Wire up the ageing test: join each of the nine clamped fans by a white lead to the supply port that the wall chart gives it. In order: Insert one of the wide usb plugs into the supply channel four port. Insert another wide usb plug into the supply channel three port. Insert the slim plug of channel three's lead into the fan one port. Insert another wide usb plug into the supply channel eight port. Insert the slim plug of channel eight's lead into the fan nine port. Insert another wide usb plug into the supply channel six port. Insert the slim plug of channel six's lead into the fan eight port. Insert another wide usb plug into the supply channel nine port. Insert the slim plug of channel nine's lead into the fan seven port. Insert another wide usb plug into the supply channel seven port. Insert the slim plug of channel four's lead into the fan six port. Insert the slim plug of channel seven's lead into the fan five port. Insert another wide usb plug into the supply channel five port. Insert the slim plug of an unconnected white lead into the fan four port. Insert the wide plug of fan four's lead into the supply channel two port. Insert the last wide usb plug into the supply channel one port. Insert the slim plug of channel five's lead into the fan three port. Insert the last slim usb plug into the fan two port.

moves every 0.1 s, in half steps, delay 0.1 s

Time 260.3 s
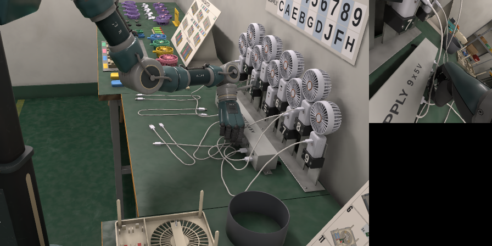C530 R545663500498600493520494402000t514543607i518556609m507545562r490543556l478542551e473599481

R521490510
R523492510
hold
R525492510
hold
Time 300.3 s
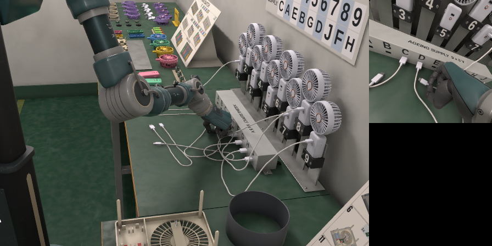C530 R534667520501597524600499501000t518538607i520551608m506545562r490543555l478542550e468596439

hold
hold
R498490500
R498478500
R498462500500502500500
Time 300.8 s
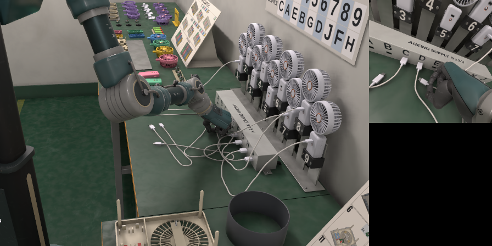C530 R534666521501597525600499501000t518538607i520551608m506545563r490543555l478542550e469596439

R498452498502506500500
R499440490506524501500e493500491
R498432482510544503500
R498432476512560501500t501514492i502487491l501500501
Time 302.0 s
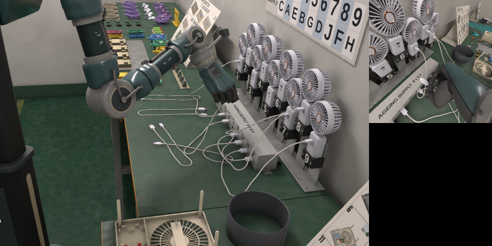C530 R541627509536590527545508411000t518538607i519551608m506545563r489543556l478542551e456605457

R565444489500530504500t502519488i504482486m500501499l500500499
R561460493497522516500t502515491i503486490m500501498r500501498
R553478494494516526500t502512492i503488491m500500499r500501499
R530498497491508529500
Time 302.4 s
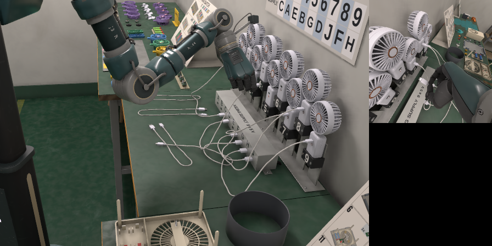C530 R555618506533593518525510404000t518538607i519551609m506546561r490544555l478542550e470601470

R510510497494502528500m500500501
R498508498497500516500
hold
R496500500
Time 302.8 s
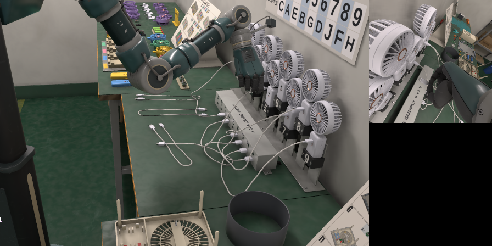C530 R557619506518597514521510403000t518538607i519551608m506546562r490544555l478542550e478596477

hold
hold
hold
R512498501496498500500t501511494i502489493r500499501l500500501e518490500
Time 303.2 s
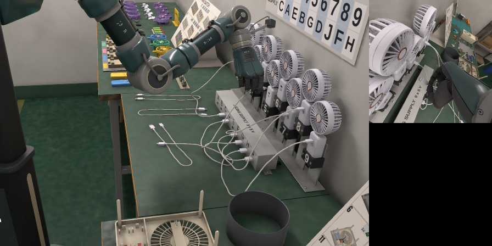C530 R557619506519597514521510403000t518538607i519551608m506546562r490544555l478542550e478596477

R528498504492498499500t501510494i502490493e530482505
R540498507492498497500t501509495i502491494
R541500510492498497500
R532498507494498498500t501508496l501500500
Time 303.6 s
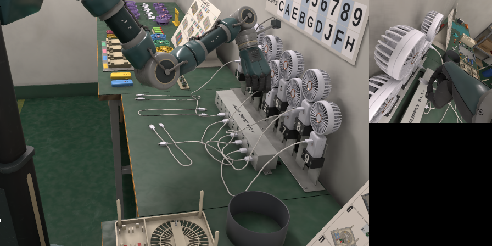C530 R564620507519598509523505403000t518538607i519551609m506546562r490543556l477542551e483594478

R516498503i502492495
R508496501
R504496498
R502498498t501507496
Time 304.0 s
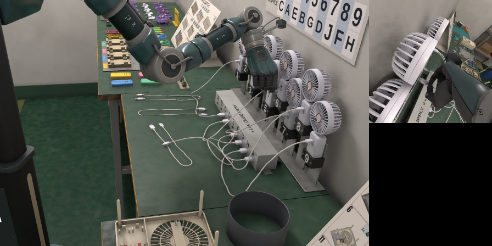C530 R568619508520598507524502403000t518538607i519551609m506546562r490543556l478542551e486591481

R502500500
R502498500i502493495
R502496500
R502496500
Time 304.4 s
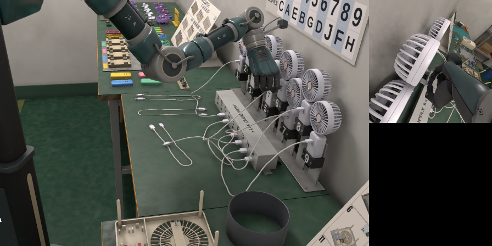C530 R569619508520598507523503403000t518538607i522551609m506546562r490543556l478542551e487590481

hold
R500496500
R500494500
R500492500
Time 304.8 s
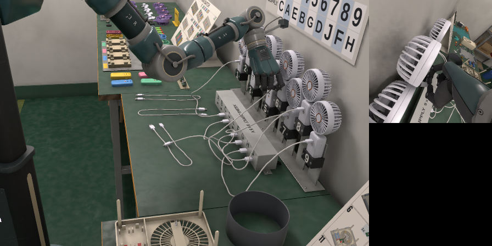C530 R570619509520598507523503403000t518538607i524550608m506546562r490543556l478542551e488590482

R500490500
R500490498
R498492496502500498500
R496496496505500488500
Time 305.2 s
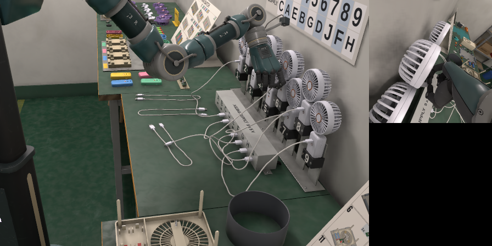C530 R571617509520598508524503403000t517538607i524550608m506546562r490543556l478542551e488589482

R494500498510502477500
R494502498510502471500
R496502498510502473500
R496500498507502483500
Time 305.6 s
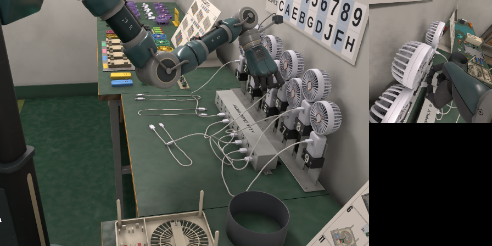C530 R571618509536592513523505403000t517538607i524550608m506546562r490543556l478542551e484593479

hold
hold
hold
hold
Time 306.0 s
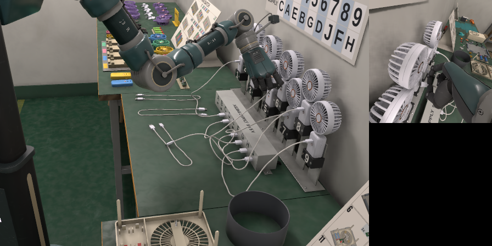C530 R571618509540590515523506403000t517538607i524550608m506546562r490543556l478542551e481595477

hold
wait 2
R496498498
R494498496
hold
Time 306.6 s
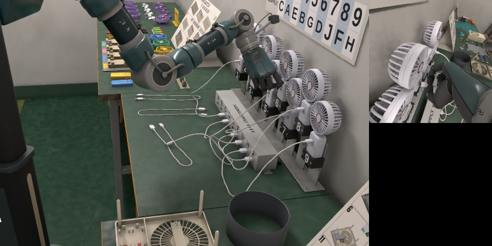C530 R571618509540590515523506403000t517538607i524550608m506546562r490543556l478542551e481595477

R494500498
R490500499500504500500
R486502497500510502500
R480504496502516504500
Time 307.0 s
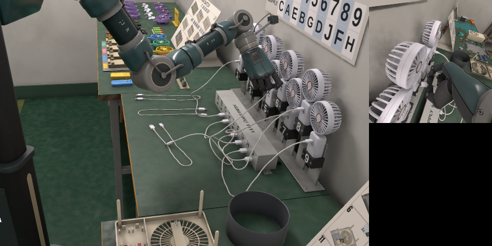C530 R570618508540590515522506403000t517538607i524550608m506546562r490543556l478542551e480595477

R476506496502520504500
R472506496501522506500
R472508494503524506500
R474508494503524506500
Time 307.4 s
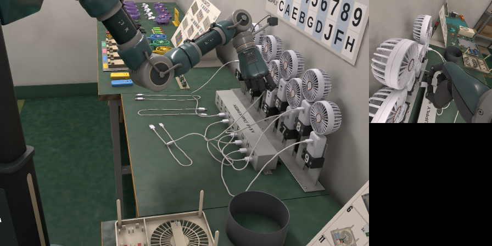C530 R566619508539592510508508401000t517538607i524550608m506546562r490543556l478542551e479596481

R474506496502524504500
R474506494502522504500e487498535
R472508494504522504500e478500544
R472508496504524504500e480498546
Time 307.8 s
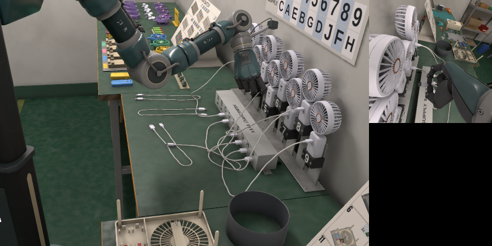C530 R560621507537593506490510401000t517538607i524550608m506546562r490543556l478542551e476596486

R474508496504522504500e484496545
R480506496502518504500e487494535
R484504495502512502500e492494525
R490500495500508502500
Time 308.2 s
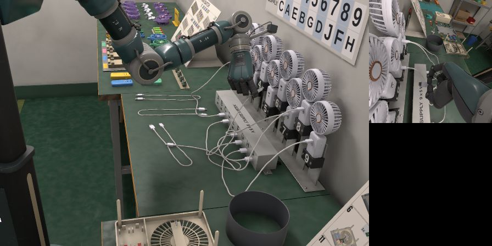C530 R556623506534594503475512404000t517538607i524550608m506546562r490543556l478542551e472596495

hold
R498498500500500500500
hold
R494500499500498500500
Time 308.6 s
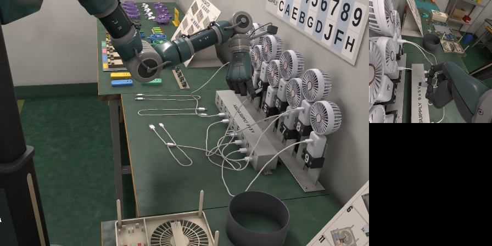C530 R555624506533594502471512405000t517538607i524550608m506546562r490543556l478542551e471595497

R478502502500492500500e478508504
R459506509500484500500e453518508
R436512517498472500500e434528494
R420516521498464502500
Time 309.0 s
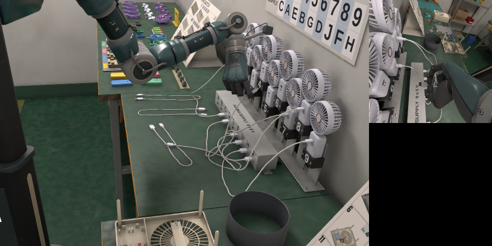C530 R551624507533594504477512403000t517538607i524550608m506546562r490543556l478542551e466597497

R412520521498462502500
R414520523498460502500t501508496i497493496
R416524525496456502500t501507496i497494496e428524448
R418528525496450502500e442520425
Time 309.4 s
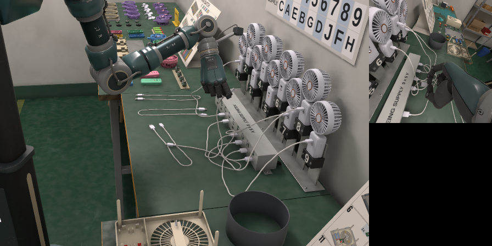C530 R533629512530595511505510401000t517538607i523550608m506546562r490543556l478542551e448604491

R422534525496440502500t502508496i500493495e462518398
R426538526494430501500e480510382
R434544525494422501500t502509495i500492494e490502383
R446548526494416499500t503510494i502491493e525492376
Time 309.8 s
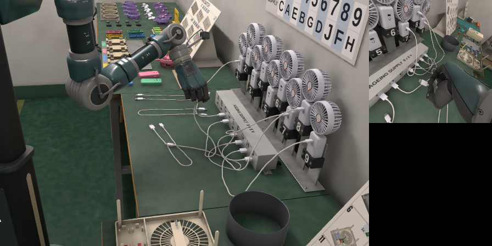C530 R516636518523596518546506412000t515538607i519551608m506546562r490543556l478542551e439608471

R454552526494414499500t504511494i503489493e572476366
R458556523494416499500t504513493i503488492e580466382
R464564519496428498500t504514492i503487491e555470420
R473570516498446498500e532478453
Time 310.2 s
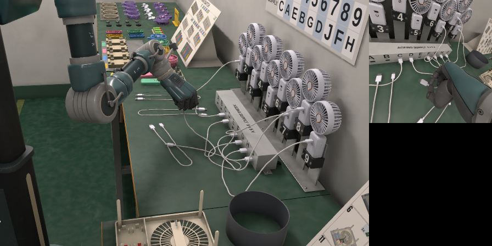C530 R505647524510597523589501455000t515538607i519550608m506546562r490543556l478542551e448604445

R485562509500470498500
R496546504500488500500
R500524500t504512493i503489492
Rt503508496i502492495
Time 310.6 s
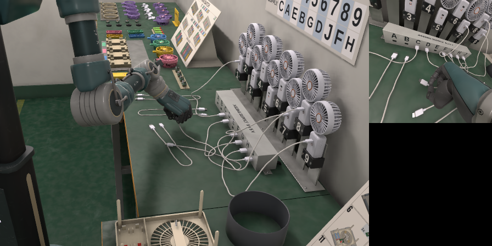C530 R501660526505597524598500480000t515538607i519550608m506546562r490543556l478542551e452601439

Rt503507496i501493495
hold
hold
Ri497495496
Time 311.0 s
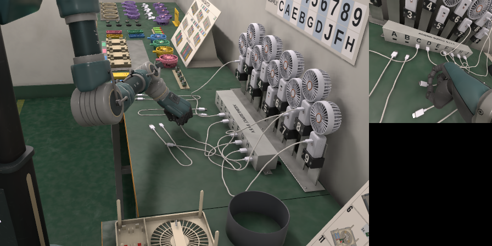C530 R501661526505597524598500480000t516538607i524549608m506546562r490543556l478542551e452601440

R500500502
hold
hold
Ri499494496
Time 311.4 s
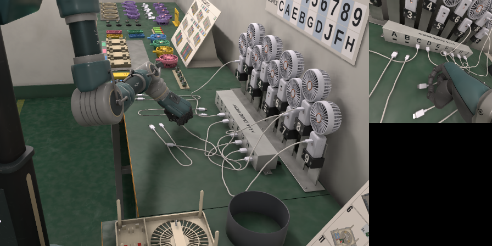C530 R501661527505597524598500480000t515539606i522550608m506546562r490543556l478542551e452601440

hold
hold
hold
R498500500
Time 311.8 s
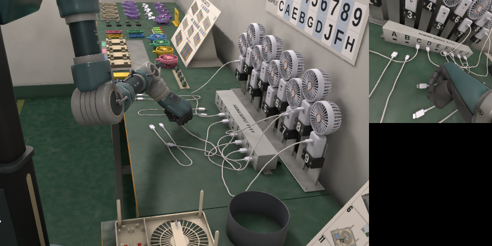C530 R501661527505597524598500480000t514539606i520550608m506546562r490543556l478542551e452601440

R498506500
R498512500
R498520500
R498526500
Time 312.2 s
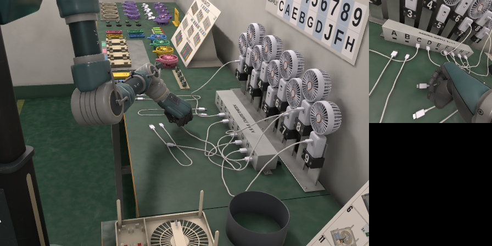C530 R501663527505597524598500480000t513539606i520550608m506546562r490543556l478542551e452601440

R498522500
R500512500m500499501
R500506500t504503498i500498497m500499503r500499502l500499501
Rt504497500i499506499m500498507r500499504l501498505
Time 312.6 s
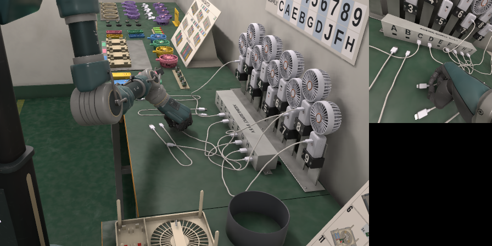C530 R501667527505597524598500480000t513539606i520550608m506545562r490543556l478542551e451602441

Rt504493502i498511500r500497507
Rt504492501i498511500r500498507l500499503
Rt501495500m500500502l500500502
Ri500502500m500500502
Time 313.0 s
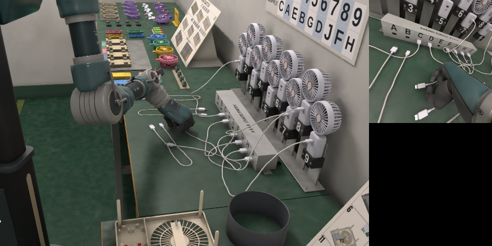C530 R502667527505597524598500480004t517533607i518560608m506543569r490540563l478540556e451602441

Rm500500502r500500502l500500502
Rm500500502
Rm500500502
Rm500500503l501500501
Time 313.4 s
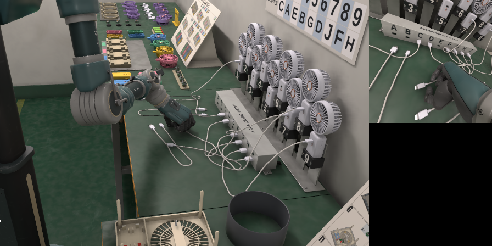C530 R501667527505597524598500480006t518532606i518562608m506543571r490540566l478540558e451602441

hold
R498498498
R498494498l500499501
R498488500500498500500
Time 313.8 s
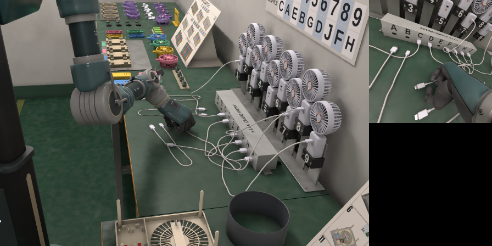C530 R501667527505597524598500480006t518532606i518562608m506543574r490540566l479540559e451602441

R498482498500480500500e526486474
R500480496500462498500e550470452
R501486494500446500500
R499490494502440500500
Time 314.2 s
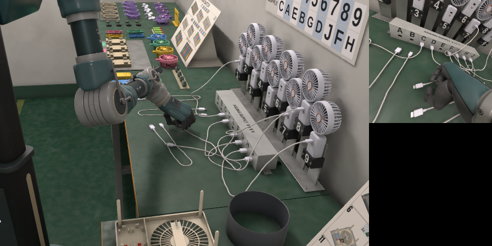C530 R502664526502597524600500494006t518532606i518562608m506543574r490540566l478539559e456599436

R498492496502450500500
R496494496500466500500
R496498500500484500500
hold
